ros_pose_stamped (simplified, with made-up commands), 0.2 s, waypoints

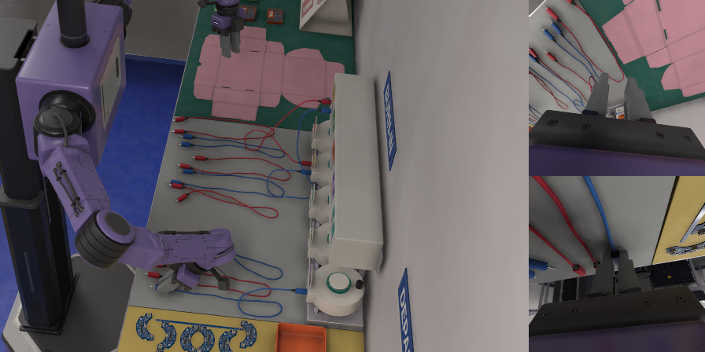R 313 -310 819, -57 2 -82, -3 -100 0, 11. L 387 399 1032, 13 -11 -99, 64 77 0, 26. Base. Camera 500 -1442 2329, 1 72 -70, 99 7 9
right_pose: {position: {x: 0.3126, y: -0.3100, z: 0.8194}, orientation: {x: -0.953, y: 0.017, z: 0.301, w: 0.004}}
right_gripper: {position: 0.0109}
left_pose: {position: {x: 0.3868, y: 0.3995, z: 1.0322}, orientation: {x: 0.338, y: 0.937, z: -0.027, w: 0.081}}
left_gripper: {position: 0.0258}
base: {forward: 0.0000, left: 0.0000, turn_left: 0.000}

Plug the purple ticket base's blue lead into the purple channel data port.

right_pose: {position: {x: 0.3127, y: -0.3100, z: 0.8274}, orientation: {x: -0.953, y: 0.017, z: 0.301, w: 0.004}}
right_gripper: {position: 0.0000}
left_pose: {position: {x: 0.3869, y: 0.3995, z: 1.0322}, orientation: {x: 0.338, y: 0.937, z: -0.027, w: 0.081}}
base: {forward: 0.0001, left: 0.0000, turn_left: 0.000}
